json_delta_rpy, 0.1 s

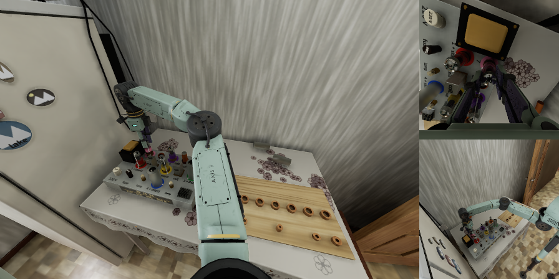R 627 502 138, 0 0 -100, 92 39 0, 27. Base. Head 20 38. Camera 237 30 566, 74 27 -62, 34 -94 0

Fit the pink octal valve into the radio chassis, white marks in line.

{"arm": {"position": {"x": 0.0, "y": 0.0, "z": -4.0}, "grip": 0.14}}
